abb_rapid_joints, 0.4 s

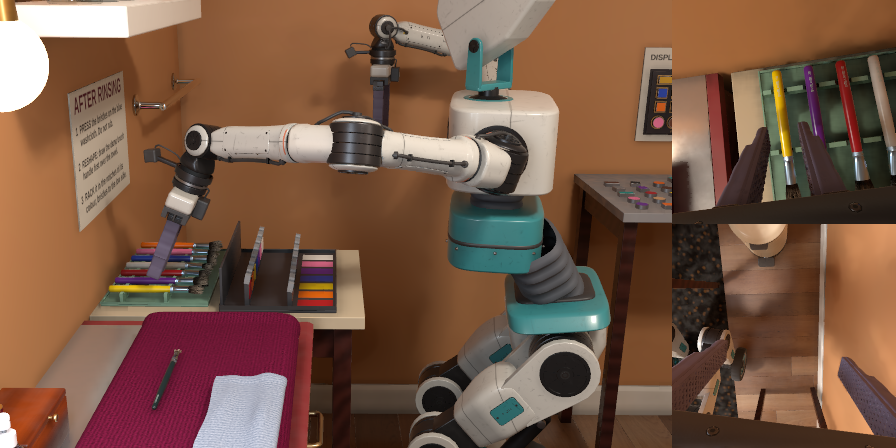R joints 0 113 23 107 -61 103 -155, 338 -414 214, 0 0 -100, 0 -100 0, 128. L joints 107 43 -113 69 -88 66 -143, 663 356 68, 38 7 -92, 17 -99 0, 33. Torso joints 203. Base. Camera 94 1713 580, 16 -95 -28, -99 -17 1
T_ROB_R: MoveAbsJ [-0.3,113.0,23.0,107.3,-60.6,102.9,-154.5], vmax, fine, tool0;
T_ROB_R: g_MoveTo 128.0;
T_ROB_L: MoveAbsJ [107.0,42.8,-112.8,69.4,-88.1,65.5,-143.2], vmax, fine, tool0;
T_ROB_L: g_MoveTo 33.0;
Set_torso [203.5];
Set_base [0.0,0.0,0.0];

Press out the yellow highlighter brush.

T_ROB_L: MoveAbsJ [102.2,41.0,-112.8,65.5,-88.9,61.3,-144.2], vmax, fine, tool0;
T_ROB_L: g_MoveTo 33.4;
